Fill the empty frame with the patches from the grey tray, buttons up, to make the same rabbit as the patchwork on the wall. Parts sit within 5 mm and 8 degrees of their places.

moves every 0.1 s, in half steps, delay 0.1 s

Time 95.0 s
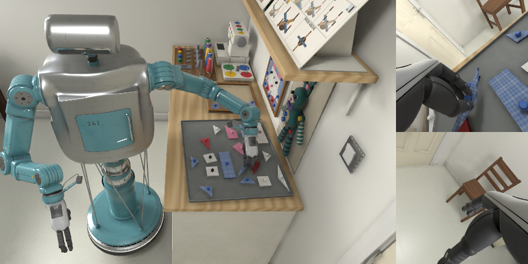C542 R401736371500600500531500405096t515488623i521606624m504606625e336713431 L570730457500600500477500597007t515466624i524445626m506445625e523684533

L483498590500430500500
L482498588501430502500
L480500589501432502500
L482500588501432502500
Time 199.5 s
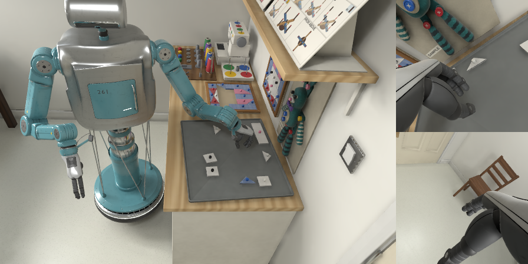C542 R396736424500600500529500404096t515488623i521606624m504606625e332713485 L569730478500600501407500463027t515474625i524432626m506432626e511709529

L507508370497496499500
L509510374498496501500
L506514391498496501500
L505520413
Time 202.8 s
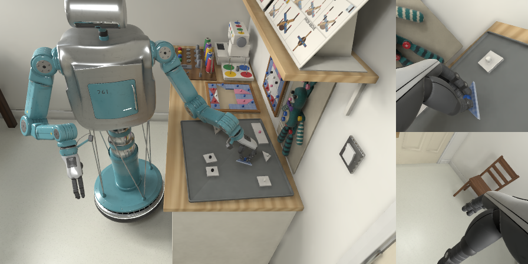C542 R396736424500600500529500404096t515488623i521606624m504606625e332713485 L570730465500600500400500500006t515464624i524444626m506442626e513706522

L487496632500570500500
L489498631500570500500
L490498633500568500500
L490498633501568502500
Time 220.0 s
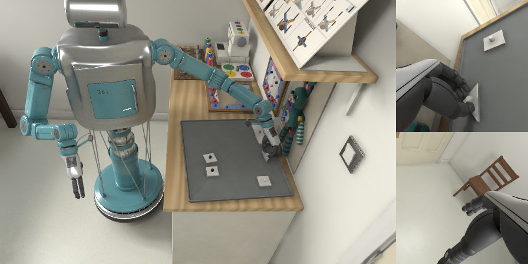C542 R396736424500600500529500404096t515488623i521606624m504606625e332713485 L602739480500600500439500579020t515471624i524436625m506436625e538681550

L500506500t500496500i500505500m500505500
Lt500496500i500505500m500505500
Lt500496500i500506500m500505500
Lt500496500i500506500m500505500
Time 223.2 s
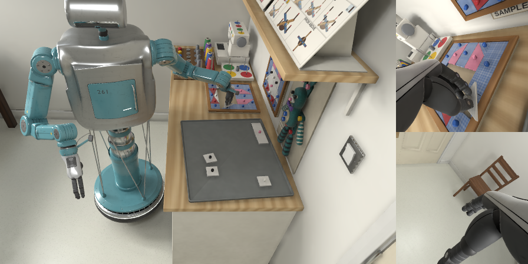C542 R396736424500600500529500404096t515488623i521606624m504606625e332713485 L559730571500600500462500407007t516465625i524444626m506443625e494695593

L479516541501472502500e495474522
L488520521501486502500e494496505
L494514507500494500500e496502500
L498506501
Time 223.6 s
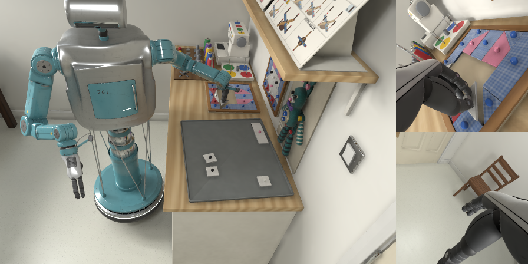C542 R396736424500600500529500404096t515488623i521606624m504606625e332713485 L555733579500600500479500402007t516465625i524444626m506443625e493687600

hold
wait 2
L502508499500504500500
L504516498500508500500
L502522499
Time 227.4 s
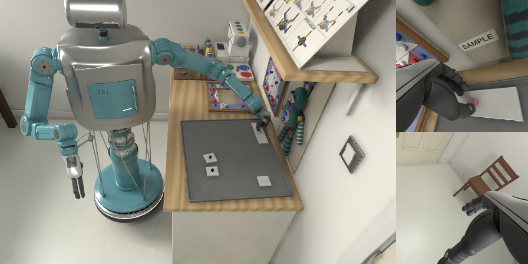C542 R396736424500600500529500404096t515488623i521606624m504606625e332713485 L600735522500600500424500435027t515474625i524432626m506433626e537676564

hold
hold
L500516500t500496500i500504500m500503500
L500530500t500494500i500506500m500506500
L498528501i500506500
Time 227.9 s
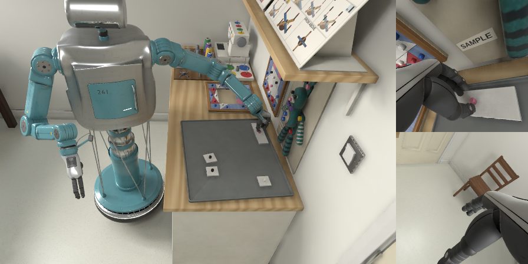C542 R396736424500600500529500404096t515488623i521606624m504606625e332713485 L600736522500600500424500435026t515473625i524433626m506433626e537677563

L497516499t500495500i500506500m500506500
L500508500t500495500i500506500m500506500
Lt500495500i500507500m500506500
Lt500495500i500507500m500506500
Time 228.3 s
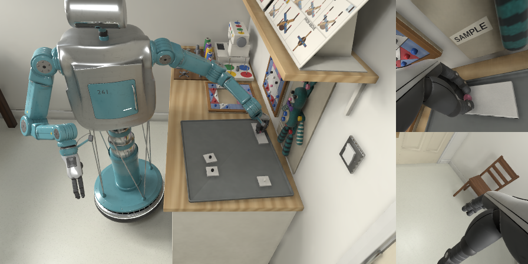C542 R396736424500600500529500404096t515488623i521606624m504606625e332713485 L600740521500600500424500435011t515467625i524440626m506441626e536679562

Lt500500499i500507499m500501499
Lt500495498i499503498m500502498
Lt500492497m500503498
Li499501499
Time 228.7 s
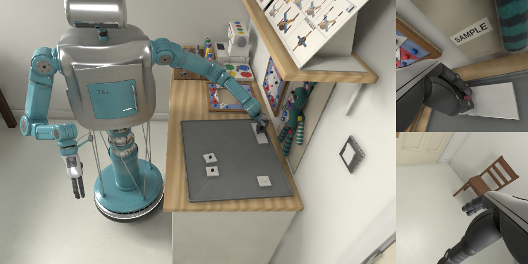C542 R396736424500600500529500404096t515488623i521606624m504606625e332713485 L600740522500600500424500435007t515467625i525445626m506444625e536679562

L500498500t501493498
L500488500i499503499
L498476501
L496462506
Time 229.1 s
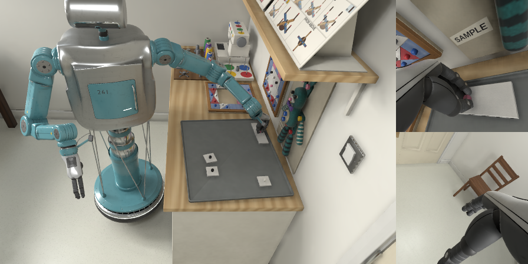C542 R396736424500600500529500404096t515488623i521606624m504606625e332713485 L600740521500600500424500435007t515465624i524444626m507443625e536679563

L491456518
L479464539501502502500
L466478563e468498568
L452488589500502500500e443512589
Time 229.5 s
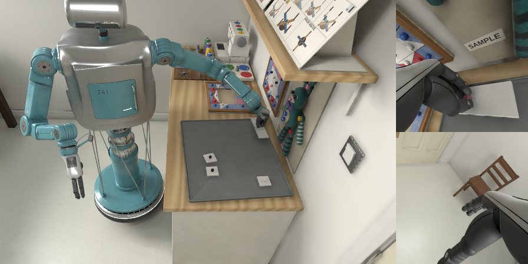C542 R396736424500600500529500404096t515488623i521606624m504606625e332713485 L597731527500600500423500436007t515465624i524444626m507443625e533676573

L441492610500502500500e422516601
L437494620500502500500e407514602
L437494620500502500500e402504593
L438496618502502499500e390514576
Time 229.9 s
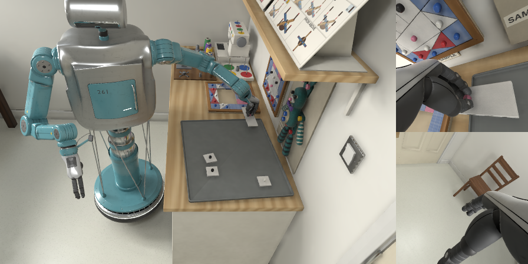C542 R396736424500600500529500404096t515488623i521606624m504606625e332713485 L586730547500600499422499437007t515465624i524444626m507444625e520679588

L438500618502504499500e377528558
L438502618e369536540
L437504619501502502500e371532526
L437504619501502502500e375526513
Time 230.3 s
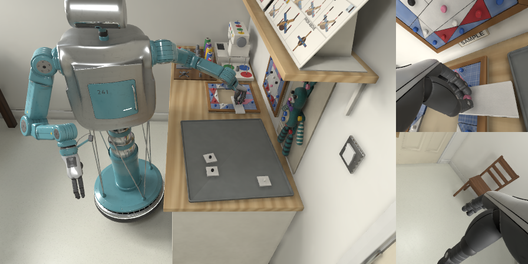C542 R396736424500600500529500404096t515488623i521606624m504606625e332713485 L573729572500600500421500439007t515465624i524444626m507444625e495683602

L438506616
L445508599500502500500
L457510578
L475516550
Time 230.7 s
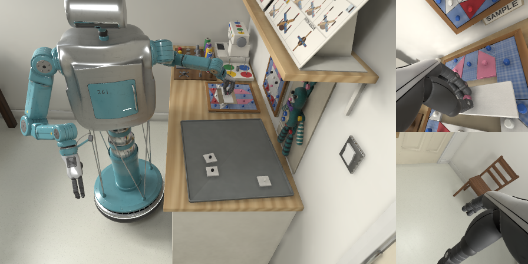C542 R396736424500600500529500404096t515488623i521606624m504606625e332713485 L561730596500600500420500440007t515465624i524444626m507444625e471684605

L488520526
L495516509
L498506501
hold
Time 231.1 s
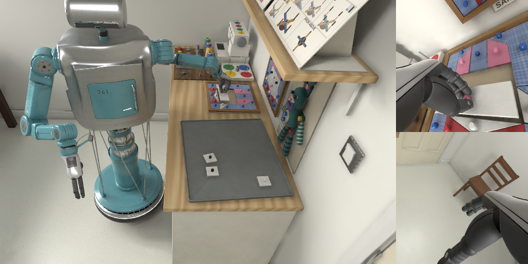C542 R396736424500600500529500404096t515488623i521606624m504606625e332713485 L557734603500600500420500441007t515465624i524444626m507444625e465684605

hold
L500510500500504500500
L500520500
L500522500500504500500
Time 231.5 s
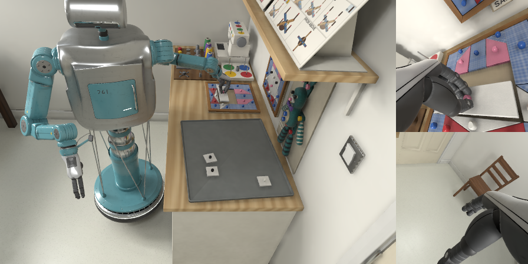C542 R396736424500600500529500404096t515488623i521606624m504606625e332713485 L557736603500600500419500442007t515465624i524444626m507444625e465684605

L500518500
L497514499
L495510498
L497506499
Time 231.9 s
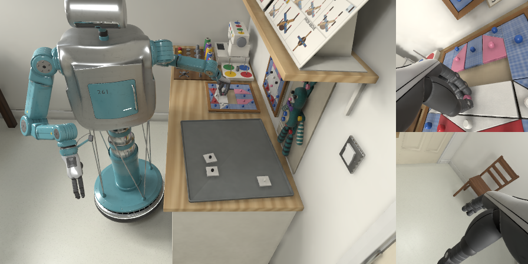C542 R396736424500600500529500404096t515488623i521606624m504606625e332713485 L556739603500600500418500443007t515465624i524444626m507444625e465685604

L500504500
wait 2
Lt500497499i500501499m500501499
L500500500t500500499i500501500m500501500
Lt500501500i500499500m500499500
Lt500502500i500498500m500498500
Lt500502500i500497500m500497500
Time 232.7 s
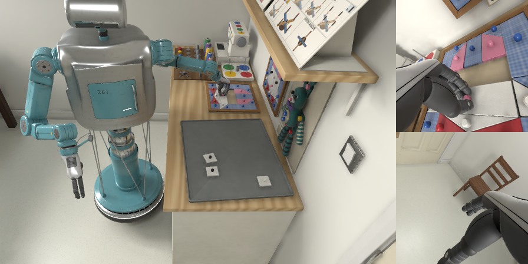C542 R396736424500600500529500404096t515488623i521606624m504606625e332713485 L556739603500600500418500443008t515467624i524444626m507443625e464686604

L500496500t500503500i500497500m500497500
L500480500t500508500i500490500m500491500
L500462496t500506500m500491500
L500460478500502500500
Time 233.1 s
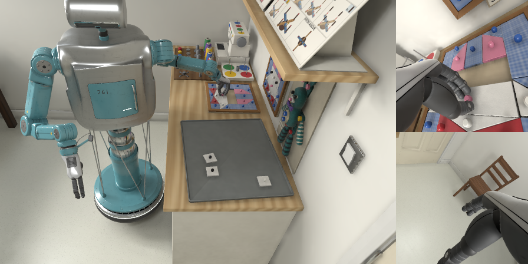C542 R396736424500600500529500404096t515488623i521606624m504606625e332713485 L556738603500600500418500443017t515470624i524439625m507439625e464685604

L502466453500506500500
L501478418500510500500e520504500
L499486390500514500500
L497490377500516500500
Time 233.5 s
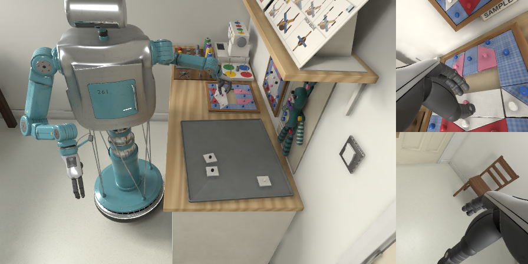C542 R396736424500600500529500404096t515488623i521606624m504606625e332713485 L556731593500600500416500446027t515474624i524432625m507432625e466684605

L496492376500516500500
L493494377500516500500
L490496376499516503500e561528475
L486496378499518503500
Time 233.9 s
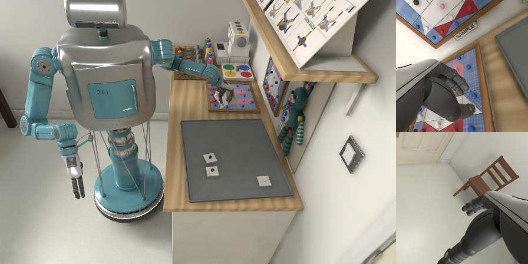C542 R396736424500600500529500404096t515488623i521606624m504606625e332713485 L555729567501600500410501456028t515474624i524432625m507432625e475690601

L484498377500518500500
L480500379500516500500
L480500379498516501500e571532444
L476500379498516501500e572528437
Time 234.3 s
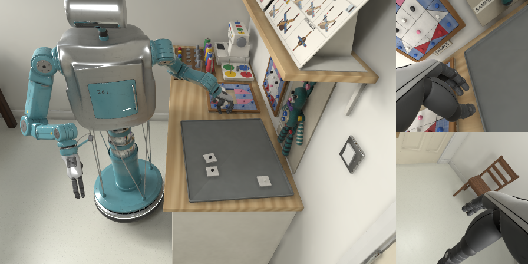C542 R396736424500600500529500404096t515488623i521606624m504606625e332713485 L552728541500600501406501467028t515474624i524432625m507432625e489697593

L472502380498516501500e567528426
L470502381500516500500e561528418
L469504382501516502500e553526411
L467504389499516503500e540522412
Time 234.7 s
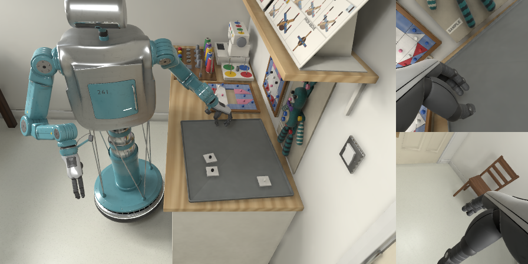C542 R396736424500600500529500404096t515488623i521606624m504606625e332713485 L546729513501600501402501480028t515474624i524432625m507432625e506705572

L467506398498516501500e513532410
L465508399498514501500e463554394
L459510391498514501500e447554383
L459514395500516500500e463532403
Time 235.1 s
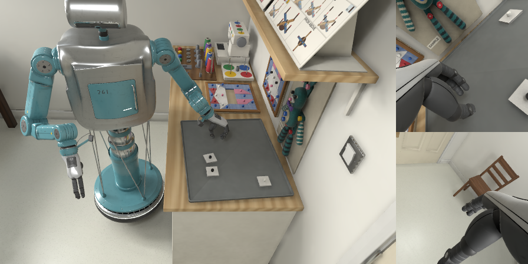C542 R396736424500600500529500404096t515488623i521606624m504606625e332713485 L540730493500600500401500489028t515474624i524432625m507432625e506711557

L465520412500514500500e482514433
L476522440498508501500
L485522467498504501500
L494516487
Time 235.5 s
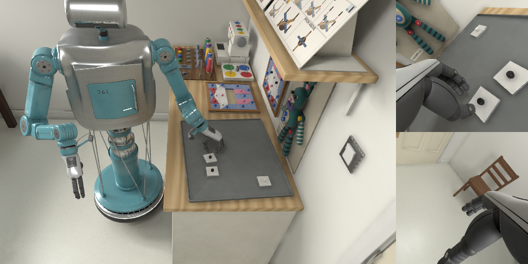C542 R396736424500600500529500404096t515488623i521606624m504606625e332713485 L532733475500600501400500498028t515474624i524432625m507432625e500715540

L498508496
hold
hold
L501502502i500501500m500501500
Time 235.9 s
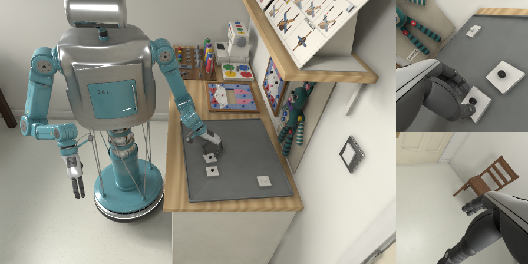C542 R396736424500600500529500404096t515488623i521606624m504606625e332713485 L532736473500600500400500499028t515474624i524432625m507432625e499716540

L501514502t500495500i500505500m500505500
L500526500
L500524500i500505500m500505500
L500516500t500497500i500505500m500506500
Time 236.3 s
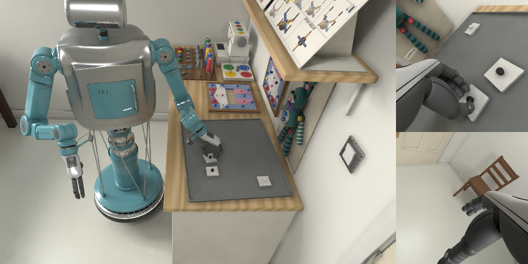C542 R396736424500600500529500404096t515488623i521606624m504606625e332713485 L532739473500600500400500499019t515470624i524436625m507436625e498716541

L500508500t500497500i500505500m500505500
Lt500497500i500505500m500506500
Lt500496500i500506500m500506500
Lt500496500i500506500m500506500
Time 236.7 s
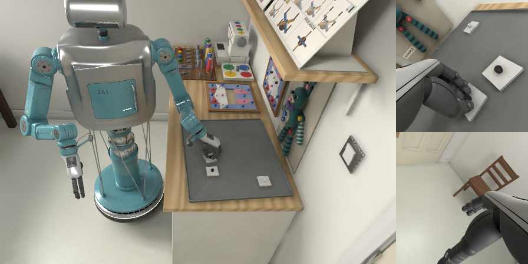C542 R396736424500600500529500404096t515488623i521606624m504606625e332713485 L532741473500600500400500499010t515467624i524442626m507442626e498716542

Lt500501500i499506499m500501499
Lt500497499i499502499m500502499
Lt500494498m499502498
L500498500
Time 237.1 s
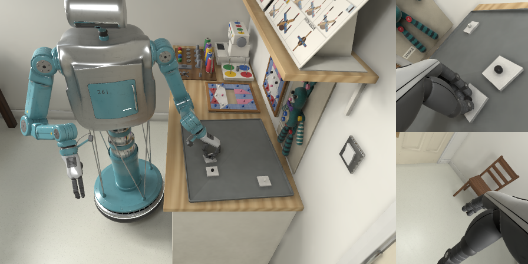C542 R396736424500600500529500404096t515488623i521606624m504606625e332713485 L532741473500600500400500499008t515468624i524446626m507445625e498716542

L500488500t501495499m500502499
L501476502
L503464507
L508458516500502500500t500496499
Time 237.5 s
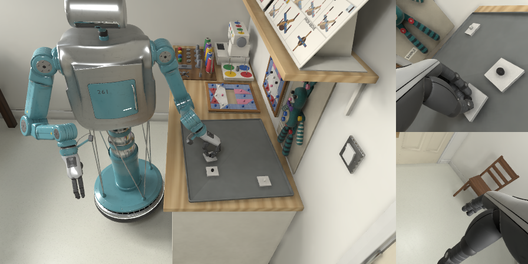C542 R396736424500600500529500404096t515488623i521606624m504606625e332713485 L532737474500600500400500499007t515467624i524444626m507444625e498716541

L517464536
L528478560500504500500e520488557
L540488585500506500500
L547494604500506500500
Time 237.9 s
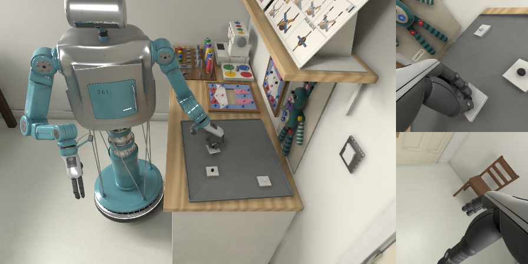C542 R396736424500600500529500404096t515488623i521606624m504606625e332713485 L536731483500600500400500501007t515467624i524444626m507444625e501714546

L549496612500506500500t500495499
L547496613502506499500i499503499
L545496614502506499500
L541498615500506500500
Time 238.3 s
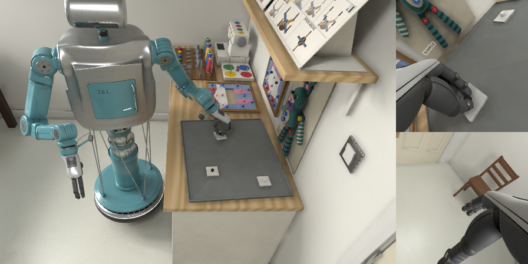C542 R396736424500600500529500404096t515488623i521606624m504606625e332713485 L546730506500600500400500506007t515466624i524444626m507444625e500709570

L540498616500508500500
L540498616501506497500e449448588
L538498617501506497500
L534500619500506500500
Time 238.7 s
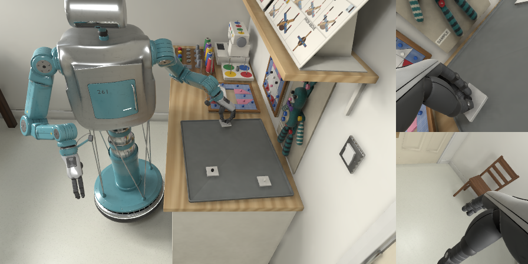C542 R396736424500600500529500404096t515488623i521606624m504606625e332713485 L555729531500600500401500511007t515466624i524444626m507444625e490699590

L532500620500506500500
L531500621502506499500
L528500620502506499500e456470528
L525502619500506500500e461476521
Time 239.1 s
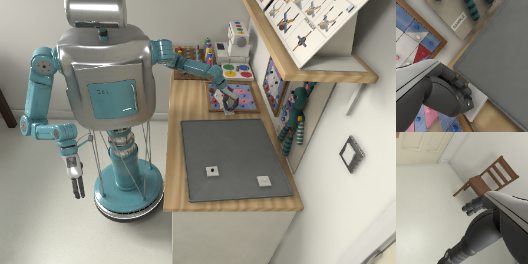C542 R396736424500600500529500404096t515488623i521606624m504606625e332713485 L562729559500600500401500517007t515466624i524444626m507444625e478687603

L523504619499506498500e472470520
L522502620501506497500e480478514
L520502621502506499500e488494503
L517502620500508500500e501504497
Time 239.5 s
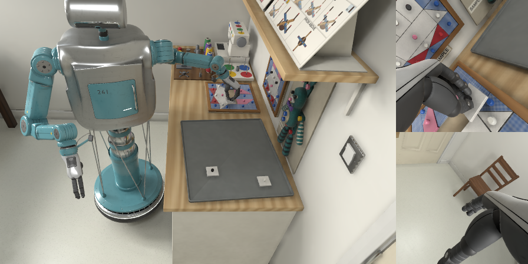C542 R396736424500600500529500404096t515488623i521606624m504606625e332713485 L566730581500600500402500520007t515466624i524444626m507444625e473683606

L515502621500508500500e510504498
L514504617502508499500e522506496
L510506601502506499500e526500499
L505510580502504499500
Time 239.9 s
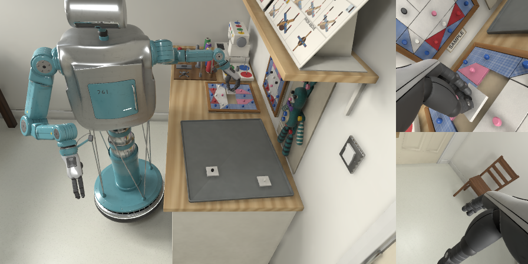C542 R396736424500600500529500404096t515488623i521606624m504606625e332713485 L569730609500600499403500526007t515466624i524444626m507444625e476683606

L502516552
L501518526503502501500
L502514508
L501506502
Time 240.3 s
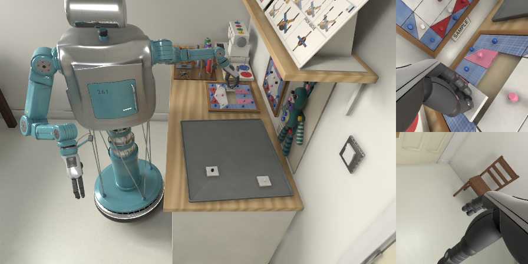C542 R396736424500600500529500404096t515488623i521606624m504606625e332713485 L570733616500600500404500528007t515466624i524444626m507444625e479683606

hold
hold
L500508500499500498500
L500518500
L498522501
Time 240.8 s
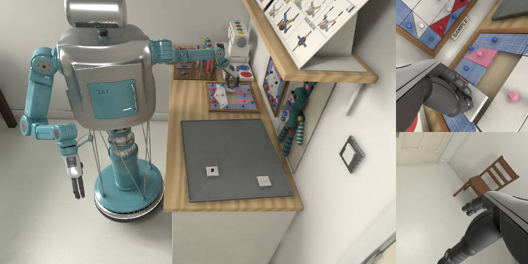C542 R396736424500600500529500404096t515488623i521606624m504606625e332713485 L570735616501600500404501528007t515466624i524444626m507444625e479684605

L500520500
L499514503
L500510504
L502506504
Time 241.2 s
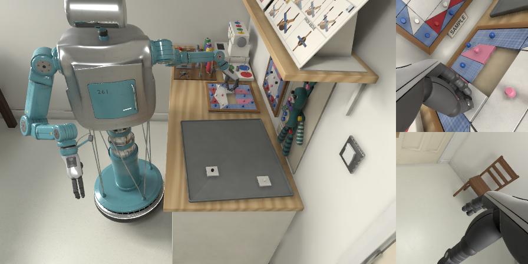C542 R396736424500600500529500404096t515488623i521606624m504606625e332713485 L570739616501600500404501528007t515466624i524444626m507444625e479685604

L501504502
L500502500
hold
hold
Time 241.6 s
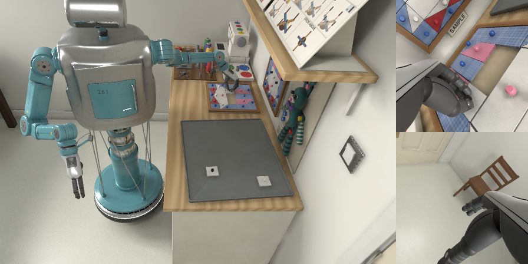C542 R396736424500600500529500404096t515488623i521606624m504606625e332713485 L570739617501600500404501528007t515466624i524444626m507444625e480685604

Lt500497499i500501500m500501500
Lt501500500i500501500m500501500
Lt500501500i500499500m500499500
L500500500t500502500i500498500m500498500
Lt500502500i500497500m500497500
L500496500t500503500i500497500m500497500
L500480500t500508500i500490500m500490500
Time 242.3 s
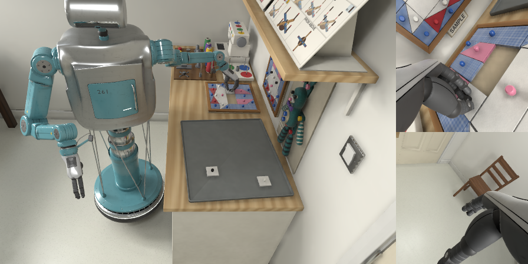C542 R396736424500600500529500404096t515488623i521606624m504606625e332713485 L570739617501600500404501528012t515469624i524442626m507442626e480685604

L498462496t500507500
L495460476t500503500
L490468451499502503500
L482480416
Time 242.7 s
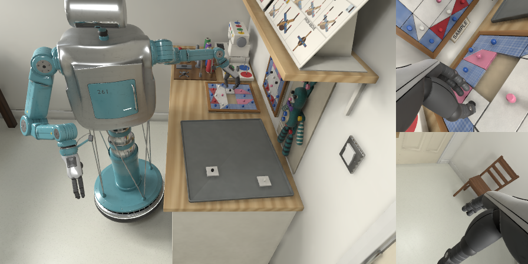C542 R396736424500600500529500404096t515488623i521606624m504606625e332713485 L569732613501600500404501528027t515475624i524433626m507433626e478683606

L474488389
L471490374
L472492371e475530481
L472494371e486536476
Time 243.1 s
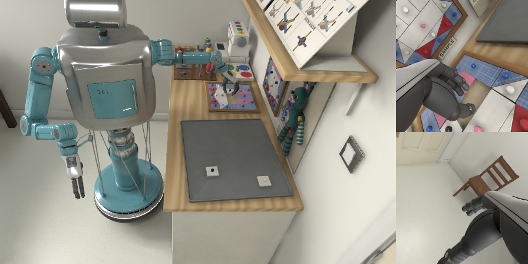C542 R396736424500600500529500404096t515488623i521606624m504606625e332713485 L564730590500600500404500528027t515474624i524432626m507432626e471685605

L472494371
L472494371
L471496372
L471498372500502500500
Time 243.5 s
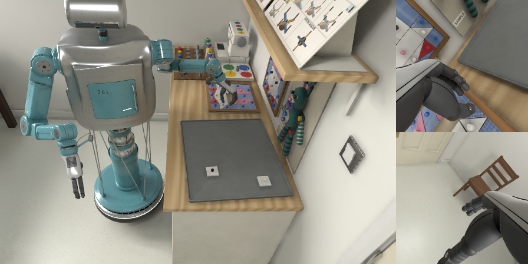C542 R396736424500600500529500404096t515488623i521606624m504606625e332713485 L558728563500600500404500528027t515474624i524432626m507432626e469693599

L471500372
L473498373e543540455
L473498373e557530462
L473500373e562530453
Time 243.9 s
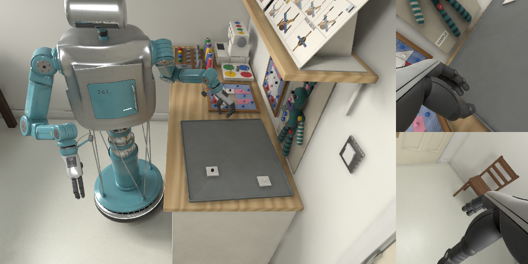C542 R396736424500600500529500404096t515488623i521606624m504606625e332713485 L552728536500600500404500529027t515474624i524432626m507432626e475702591

L471502374
L471502372
L471504372
L473504373
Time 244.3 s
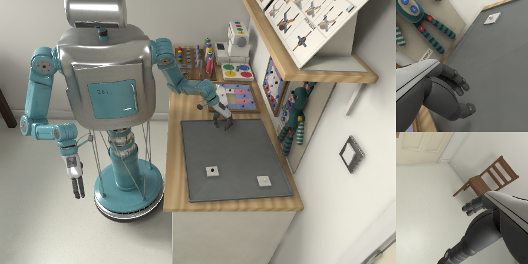C542 R396736424500600500529500404096t515488623i521606624m504606625e332713485 L546728509500600500404500529027t515474624i524432626m507432626e488709577

L473504373498502501500e527534385
L471506372
L468506371
L471508372
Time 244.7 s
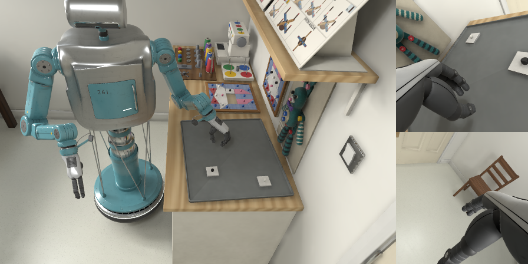C542 R396736424500600500529500404096t515488623i521606624m504606625e332713485 L540730483500600500404500529027t515474624i524432626m507432626e495716553

L472510376
L475516392
L480520416
L489522448
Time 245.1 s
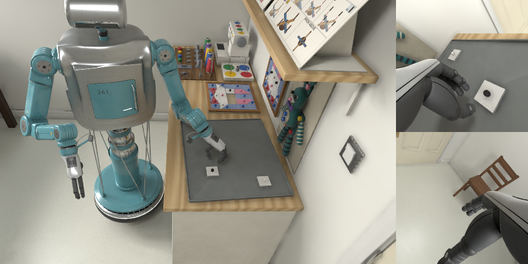C542 R396736424500600500529500404096t515488623i521606624m504606625e332713485 L534732458500600500404500529027t515474624i524432626m507432626e495716531

L493520472
hold
L499504498500502500500
hold
